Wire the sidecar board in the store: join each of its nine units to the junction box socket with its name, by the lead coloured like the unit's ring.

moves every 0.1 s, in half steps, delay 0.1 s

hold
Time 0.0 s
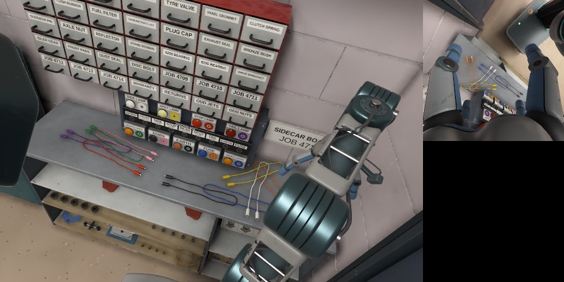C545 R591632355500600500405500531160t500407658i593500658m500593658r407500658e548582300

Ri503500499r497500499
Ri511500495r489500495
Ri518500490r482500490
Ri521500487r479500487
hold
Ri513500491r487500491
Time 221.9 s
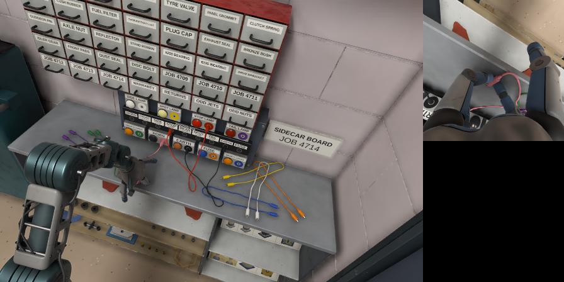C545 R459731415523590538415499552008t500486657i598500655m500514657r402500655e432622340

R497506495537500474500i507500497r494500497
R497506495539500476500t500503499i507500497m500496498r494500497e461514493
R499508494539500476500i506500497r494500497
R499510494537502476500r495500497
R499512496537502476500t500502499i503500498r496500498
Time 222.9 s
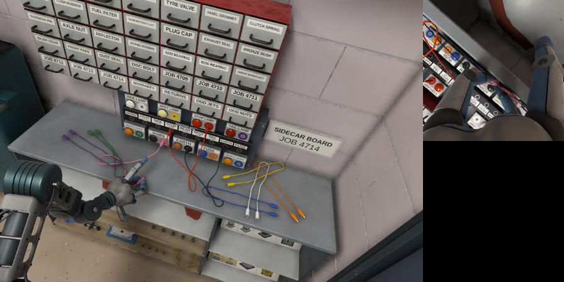C545 R459733414550529582414500552009t500485657i610500649m500514657r390500649e411651345

hold
hold
hold
Rt500511494i501500499m500485491r499500499
Rt500521487m500470479
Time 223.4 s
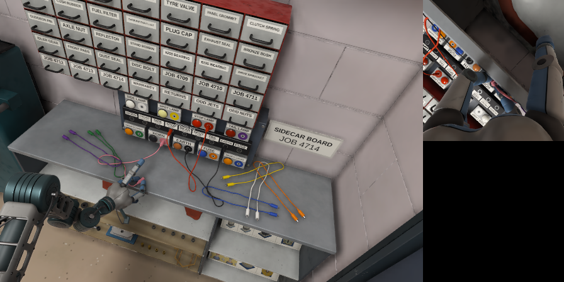C545 R458733414550524583414500551010t500485658i611500649m500514657r389500649e410656344

Rt500531478i498500501m500458464r502500501
Ri494500504m500458463r506500504
Ri493500505r507500504
Ri493500504r507500504
Rt500528482i495500503r506500503
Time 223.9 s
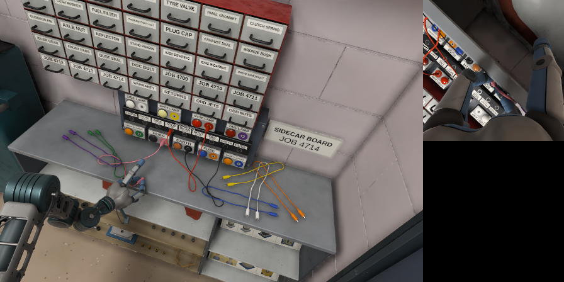C545 R458733415550523583414500551007t500487656i606500652m500513656r394500652e410656344

Rr505500502
Rr515500506
Rr520500508
Rr520500507
Rr520500506
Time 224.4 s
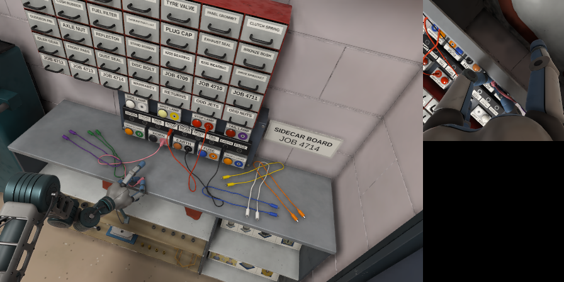C545 R458733415550523583414500551007t500487657i602500654m500513656r414500660e410656344

Rr521500504
Rr521500503
Rr521500502
Rr521500501
hold
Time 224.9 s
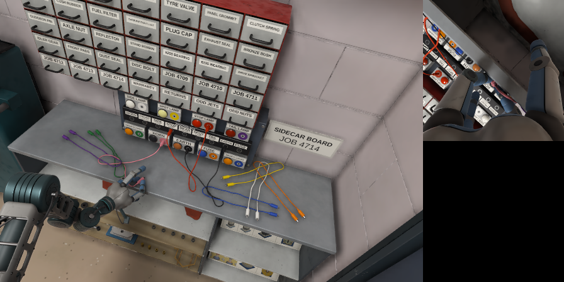C545 R458733415550523583414500551007t500487657i602500654m500513656r444500665e410656344

hold
R501494494
R500480490
R499462486499500502500
R498452482497496503500
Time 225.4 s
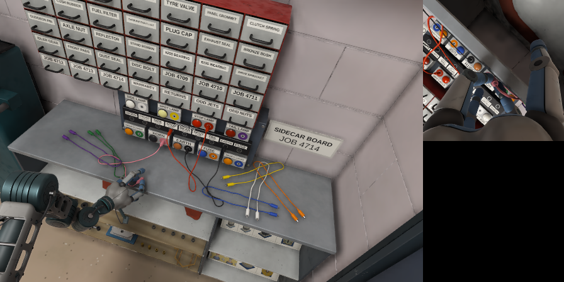C545 R458730413550524583414500551006t500487656i602500654m500513656r452500665e410653343

R497434478493492504500
R496414476489490505500
R499398488489486505500
R504394509487486507500e558366418
R502414541487484507500e556406418
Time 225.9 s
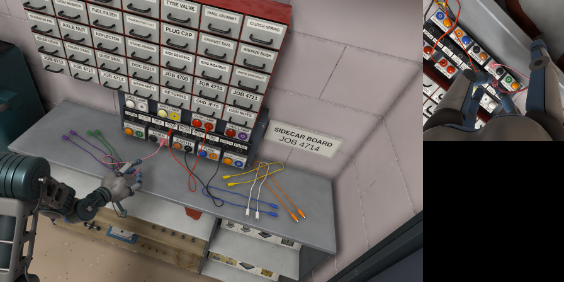C545 R457709409542533585410501544006t500487656i602500654m500513656r453500665e416626335

R490436568487482507500
R484462578489484505500
R486482569491488504500
R489492548495492503500
R493496531497494503500
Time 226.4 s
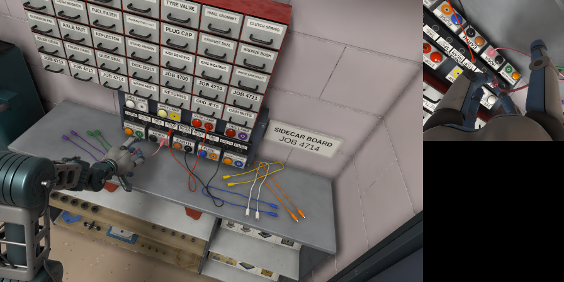C545 R454697425530543585406500534006t500487656i602500654m500513656r453500665e425613325

R498498515
hold
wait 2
Ri495500502r498500498
Ri499500500r520500496
Ri483500507
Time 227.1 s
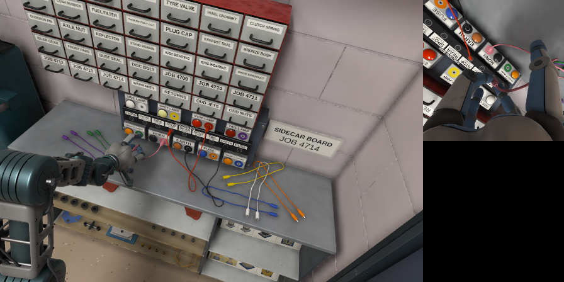C545 R454697428528544585405500532006t500487656i600500655m500513656r455500664e427614326

Ri480500508r520500496
Ri480500507r515500495
Ri479500506
Ri479500504
Ri479500503
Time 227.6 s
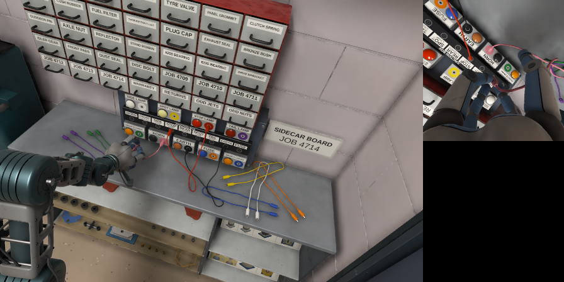C545 R454697428528544585405500532006t500487656i573500664m500513656r479500658e427614326

Ri479500502
Ri479500500
hold
hold
R494502508501498494500
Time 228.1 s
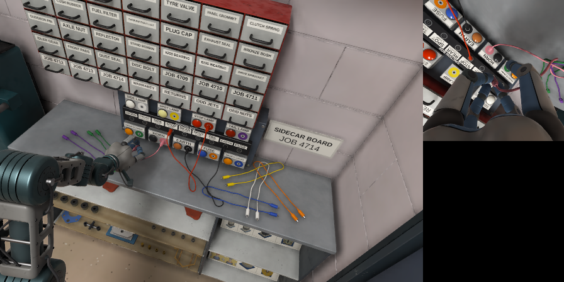C545 R454697428528544585405500532006t500487656i547500666m500513656r479500658e427614326

R485502516499498486500
R474504529498496474500
R467506541497492464500
R458510556497490453500
R454510563497490445500
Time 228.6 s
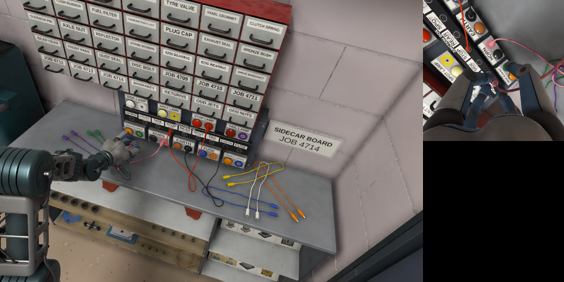C545 R447699437534537586407526526006t500487657i545500665m500513656r479500658e419620335

R448510564496490443500
R451510561497490445500
R458508556497490453500
R469506551499492461500
R485504547500496473500
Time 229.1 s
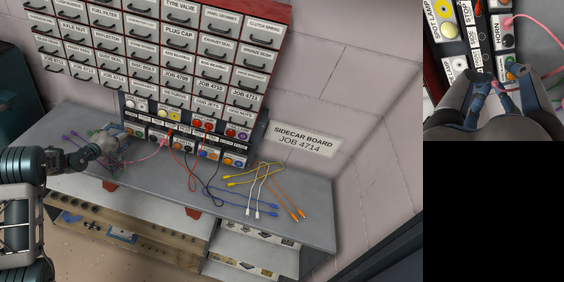C545 R435700453540523589426566516006t500487656i545500665m500513656r479500658e407636348

R495504547501498485500
R507500546501498494500
R513500544
R511500536
R504500526
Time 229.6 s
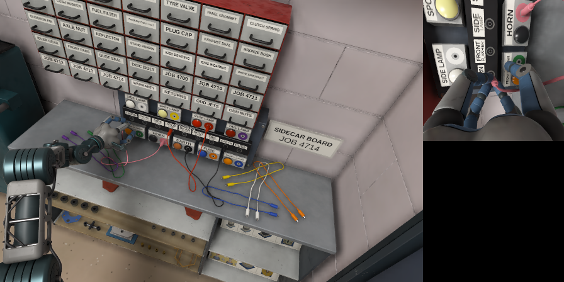C545 R436701464541520589431571516006t500487656i545500665m500513656r479500658e409642353

R503498512
hold
hold
hold
R504500507
R505502513
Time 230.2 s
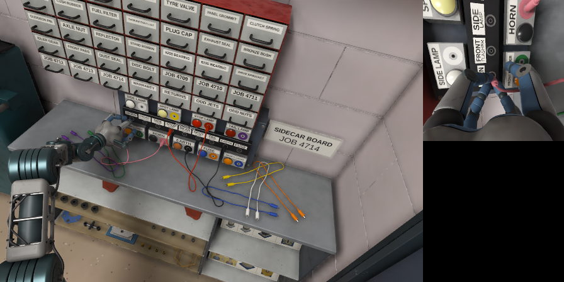C545 R436701466540520589431571515006t500487656i545500665m500513656r479500658e410644355

R506502515498500500500
R503500514
R503498512
R505500513
hold
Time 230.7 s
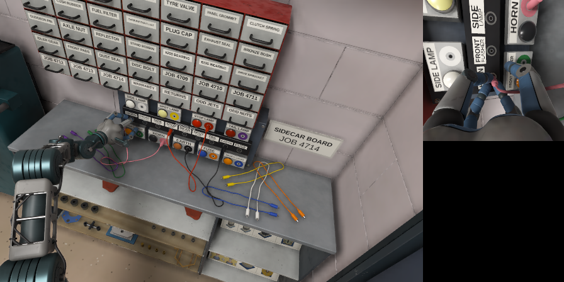C545 R437701469540521589431571515006t500487656i545500665m500512656r479500658e411646357

hold
R505500513
R509500518
R512502522
R512502524
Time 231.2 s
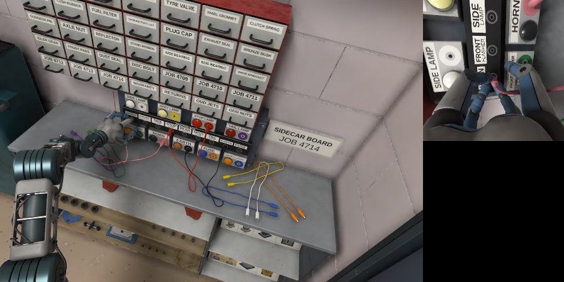C545 R438701470540521589431571515006t500487657i545500665m500512656r481500657e412647357

hold
R509500518i482500496m500472481r497500502
Rr496500503
Ri483500496m500472481r494500504
R506502517i488500496r492500504
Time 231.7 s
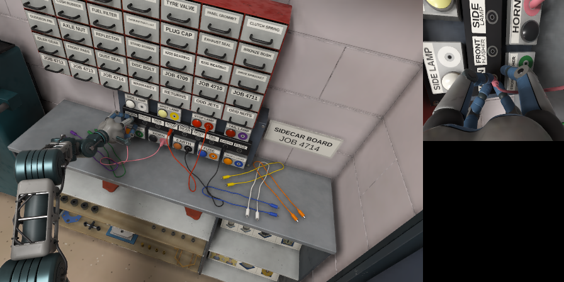C545 R438701470540521589431571515006t500488656i531500662m500513656r482500657e412647357

R505502513i491500496r490500505
R504502509i493500496m500476485r488500505
R500502502
R500502498
R500502498
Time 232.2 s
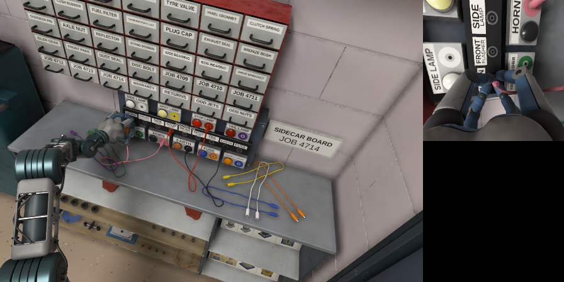C545 R438701470540520589431571515007t500489656i520500658m500515657r481500658e412646357

Rr498500499
Rr497500498
Rr496500498
Rt500509493m500494495r498500499
Rt500489498m500508500r501500501
Rm500508499
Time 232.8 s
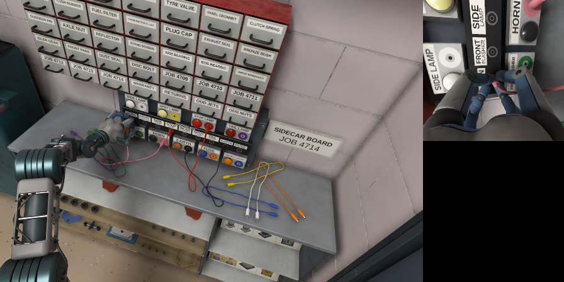C545 R438701470540521589431571515007t500490656i520500657m500516657r478500656e412646357

Rt500489497m500508499
Rt500488501m500509500
Rt500494503m500505501r501500500
Rt500497504m500502501
Rt500500503
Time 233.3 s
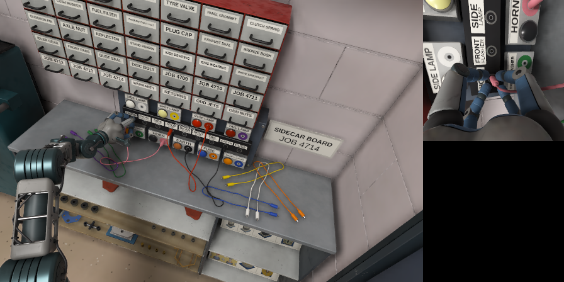C545 R438701470540521589431571515034t500474654i520500657m500527656r479500657e412646357

hold
Rt500500501
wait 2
R496500483
R491500463
R481498441
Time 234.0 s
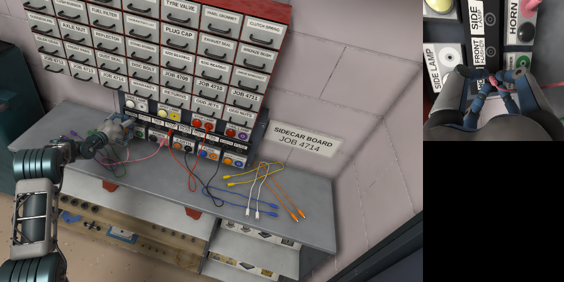C545 R437701467540521589431571515034t500474657i520500657m500527657r480500657e411645356

R476500426500502502500
R471498425500508516500
R469496433500512535500
R467496450503518553500e473464451
R464496464502524565500
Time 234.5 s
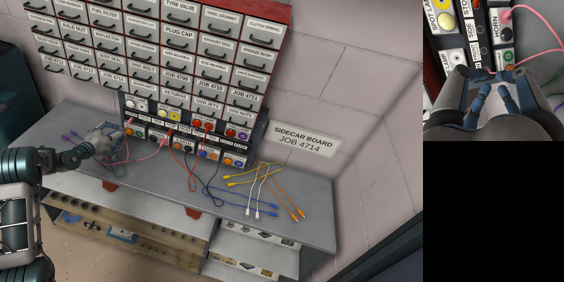C545 R430701448541529586418552521034t500474657i520500657m500527657r480500657e403633344

R461496468501526570500
R464498470501528570500
R458502471502532565500
R452506473501536564500
R448512472500544560500
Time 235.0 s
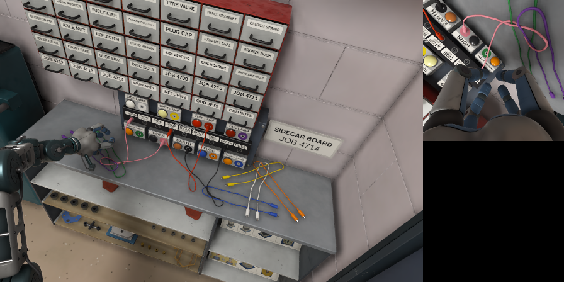C545 R418702440538553576412496547034t500474657i520500657m500527657r480500657e400626335

R446514474499550554500
R440518474498554550500
R442520475498556550500
R444518473498554550500
R444518473496554550500
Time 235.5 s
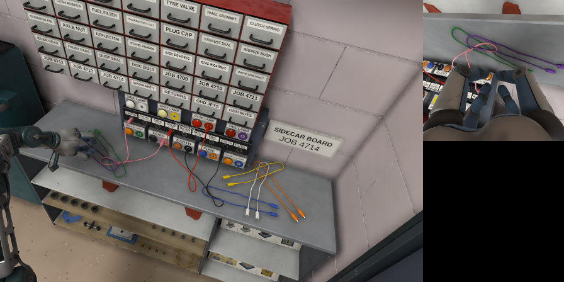C545 R405706433540571557450465579034t500474657i520500657m500527657r480500657e393630335

R444520475496554550500
R447522476496554550500
R446520474496554550500
R448520474495554548500
R453518475497550546500
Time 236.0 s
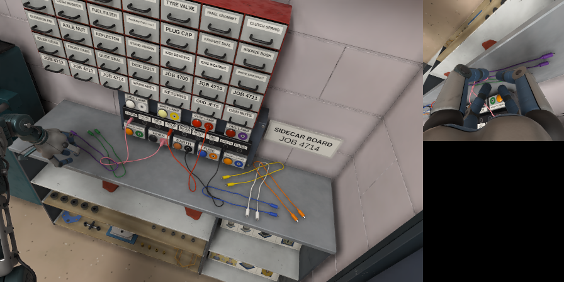C545 R388713424525590535519460590034t500474657i520500657m500527657r480500657e390634337

R459516477498544542500e508498490
R469512481498534533500e508498490
R476510487498526525500e511496493
R484508492498520519500
R486506493499514515500
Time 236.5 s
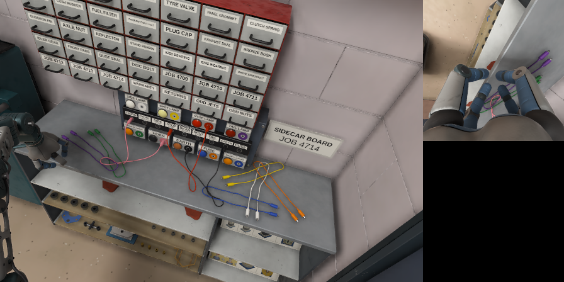C545 R379716420510595529553471579034t500474657i520500657m500527657r480500657e392634335

R491504496500508508500
hold
hold
hold
B501500500
B508500500
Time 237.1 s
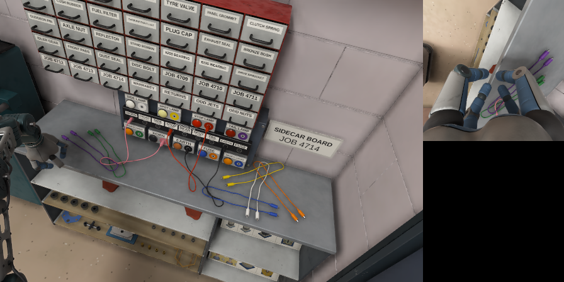C545 R378717419506596528559474576034t500474657i520500657m500527657r480500657e393633335

R500500500 B521500500
B536500500
B547500500
B554500500
B556500500
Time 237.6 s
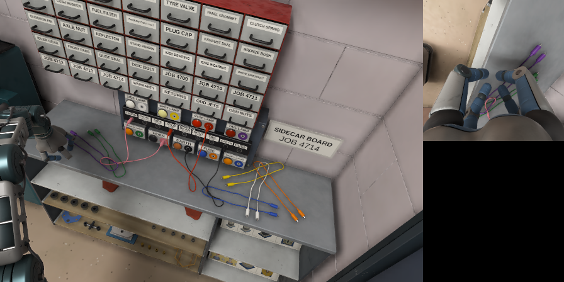C545 R382717433506596528559474576034t500474657i520500657m500527657r480500657e397633348

B554500500
B548500500
B537500500
B523500500
B509500500
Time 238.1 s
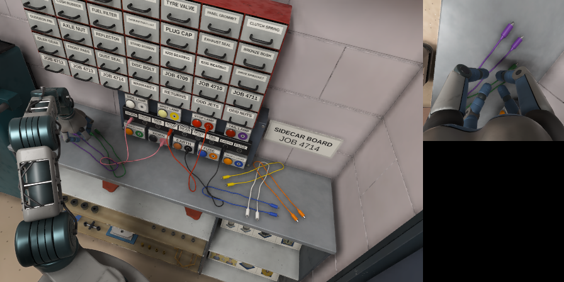C545 R390717459506596528559474577034t500474657i520500657m500527657r480500657e405633374

hold
hold
hold
R500500502
R502500510
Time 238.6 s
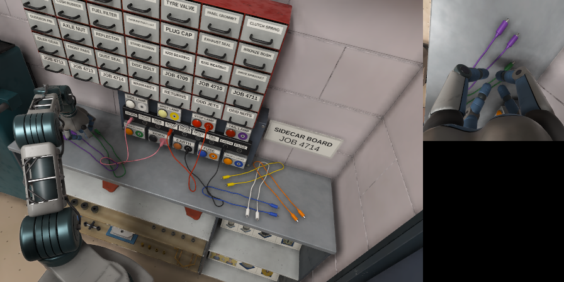C545 R391717461506596528559474577034t500474657i520500657m500527657r480500657e406634376

R508500523
R512500534
R513498538
R510498533500498502500
R507500521
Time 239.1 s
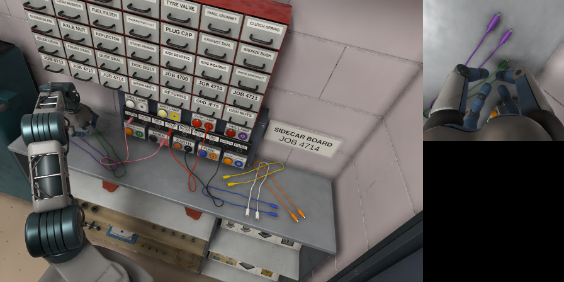C545 R393717467506596528559474577034t500474657i520500657m500527657r480500657e407637382

R502500510
R500500502
hold
hold
R492506510t500505500i536500508m500495500r464500507
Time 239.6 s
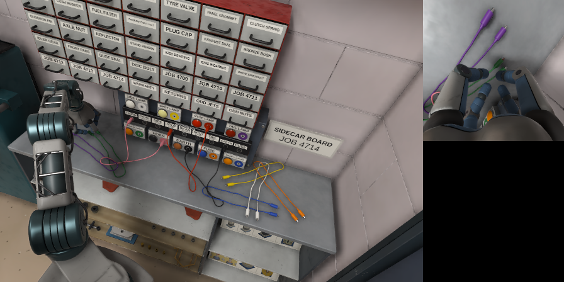C545 R394717470505596528558474577034t500474657i520500657m500527657r480500657e408639384

R482516521i604500481m500491500r396500481
R476524529t500505500m500496500
R473524531t500505500m500496500r429500473
R471526534500498500500t500503499m500497499r474500482
R473528533t500510495i504500497m500484493r496500497
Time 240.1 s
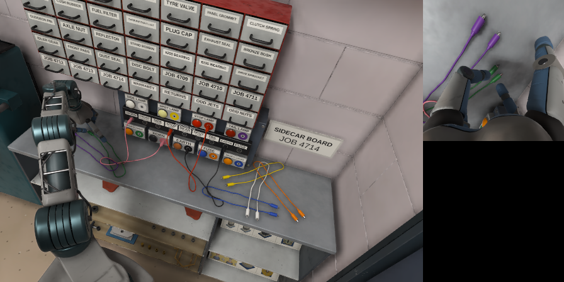C545 R389721475506596528558474577022t500479657i615500645m500521657r384500645e407647390

R481526523t500503499i503500498m500496499r498500498
R489524513t500509496i497500503m500487494r503500502
R493524506t500498501i502500498m500501501r498500498
R500524502t500505497i498500502m500491495r502500502
R507516496t500494504i503500497m500509505r497500497
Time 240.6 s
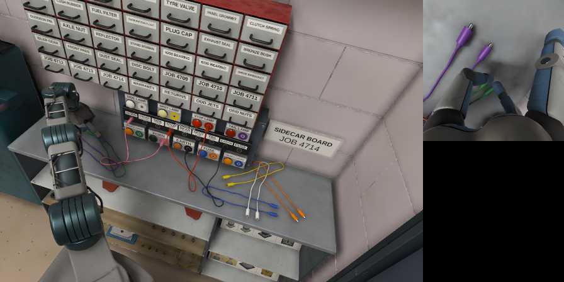C545 R384728480505596528558474578002t500488654i621500641m500509653r379500641e406661396

R512506491
R516500488e500468484
R518498487e501474485
R516502488t500498501
R512504491t500498500
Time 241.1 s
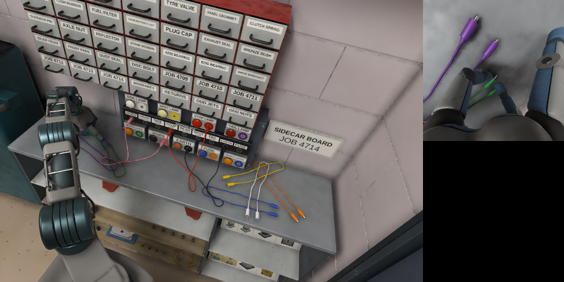C545 R387730478505596528558474578015t500483657i624500638m500517657r376500638e406655393

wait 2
Rt500497501
hold
Rt500502501m500495500
hold
Rt500503501m500495500
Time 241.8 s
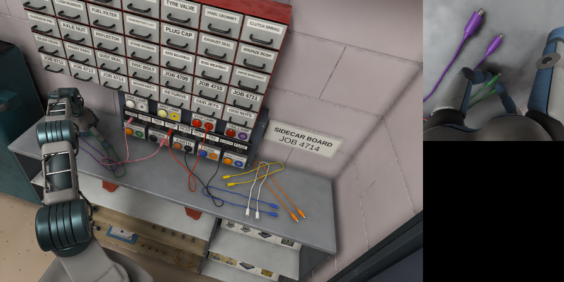C545 R389730477505596528558474578013t500484657i624500638m500516658r376500638e406653392

Rt500504501m500495500
Rt500504500m500497500
Rt500501499m500496498
Rt500503497i497500503m500491495r503500503
Ri493500506r506500506
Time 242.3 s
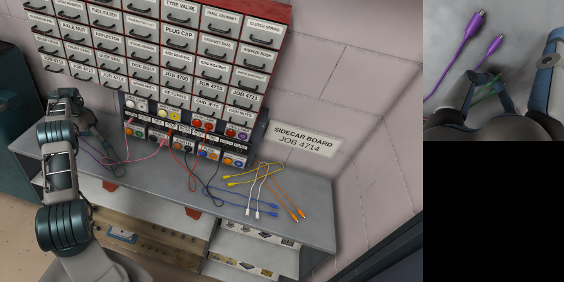C545 R389730477505596528558474578006t500488658i624500638m500513658r376500638e406653392

Rt500505498i493500506m500491496r507500506
Ri493500506m500492496r508500506
Ri493500505r506500505
Ri493500505r507500505
Rr507500505
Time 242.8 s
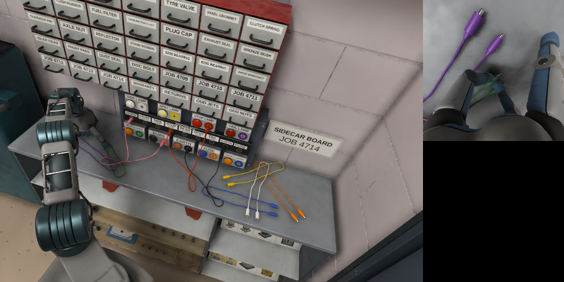C545 R389730477505596528558474578005t500488657i614500646m500512657r386500646e406653392

R501500498i494500504r504500503
R499500488i494500504r504500502
R494500477
R489500464r501500500
R488502458i498500501r504500502
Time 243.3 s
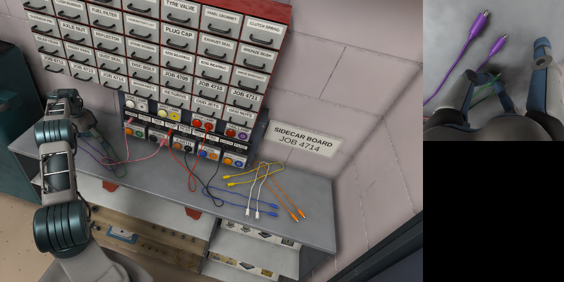C545 R389730474505596528558474578005t500488657i607500651m500512657r392500650e406650390

R487502456r506500503
R487500456
R487502454i498500501
R488502458
R490502467
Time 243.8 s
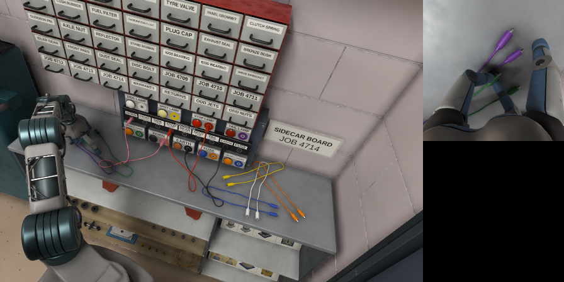C545 R385730462505596528557474578004t500488657i604500653m500511657r396500652e402640379

R493502479
R497502488
hold
hold
hold
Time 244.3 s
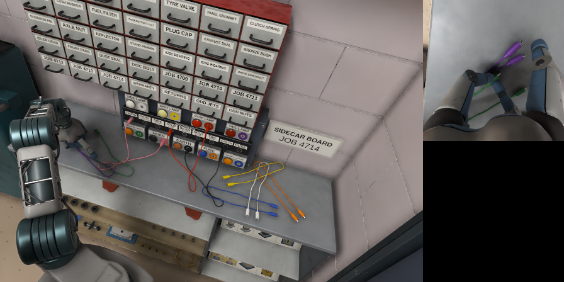C545 R384730457506596528557474578003t500489657i604500653m500511657r397500653e401639377

Rt500503499i501500499m500493497r499500500
Rt500500499i509500494m500498498r492500495
Rt500496500i514500490m500503500r483500489
Rt500495500i517500488m500505500r488500492
Rt500495501i514500489m500505501r487500490
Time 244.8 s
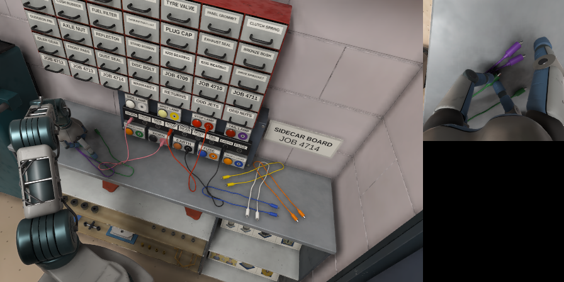C545 R384730457505596528557474578007t500487656i613500647m500513657r387500647e401639377

Rt500496502m500505501r491500493
R500502502496500501500t500496502m500503501
R501502504492500502500m500501500
R501506504484500504500m500499500
R501508506477500506500t500496501
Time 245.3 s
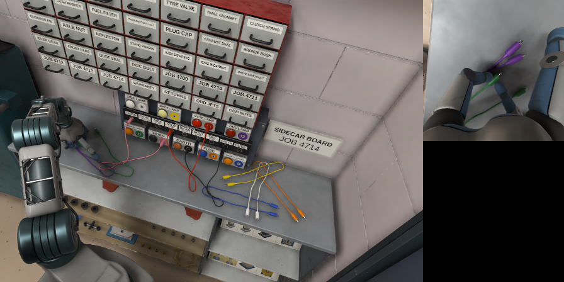C545 R384730458504597524558478579014t500485657i624500638m500518658r376500638e403640380

R502508508472500505500
R504510507472498505500t500495502
R503510503479498505500
R502508501484500504500
R502508500
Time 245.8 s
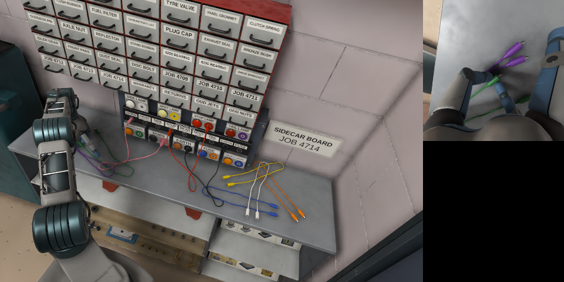C545 R384731459501600504558496581013t500484657i624500638m500517658r376500638e407648390

R500508500496500501500t500496502
hold
Rm500501500
Rt500497502
Rt500504501m500495500
Rt500504500m500496500
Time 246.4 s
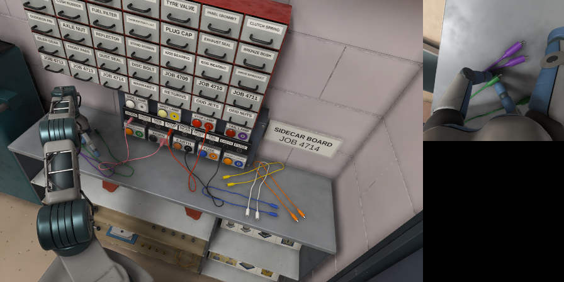C545 R384731459500600500558500581014t500483657i624500638m500516657r376500638e409651392

Rt500505500m500495500
R502510501t500504498i500500501m500495497
Rt500508496i497500503m500488494r503500503
Rt500513493i494500505m500481489r507500506
Rt500513493i493500506m500480489r507500506
